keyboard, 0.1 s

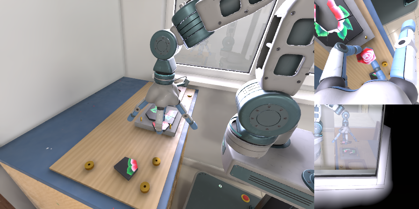R 26 315 397, -1 100 0, -16 0 -99, 46, tips 0 -32 157, 115 0 146, 0 33 157, -111 0 148. Base. Camera 393, 2 51 86, 100 -4 0

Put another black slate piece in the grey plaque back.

> d2 r1 w15 e11 x15
